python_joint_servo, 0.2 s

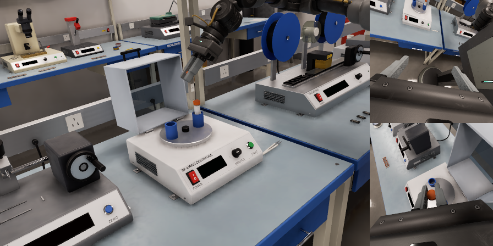R joints 70 108 -63 106 -55 -4 -73, 407 -708 283, 65 -19 -73, -27 -96 0, 18. L joints 97 34 -61 113 -65 37 -84, 416 43 412, -26 -73 -63, -97 19 18, 110. Torso joints 736. Camera 971 3 545, -55 -72 -41, -77 64 -9
right.servo_j([1.216, 1.886, -1.094, 1.853, -0.956, -0.074, -1.282])
right.gripper.move(0.018)
left.servo_j([1.686, 0.598, -1.069, 1.975, -1.132, 0.639, -1.467])
left.gripper.move(0.110)
torso.move(0.736)

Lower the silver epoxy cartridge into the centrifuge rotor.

right.servo_j([1.207, 1.856, -1.074, 1.824, -0.971, -0.079, -1.288])
right.gripper.move(0.000)
left.servo_j([1.686, 0.597, -1.071, 1.972, -1.133, 0.640, -1.469])
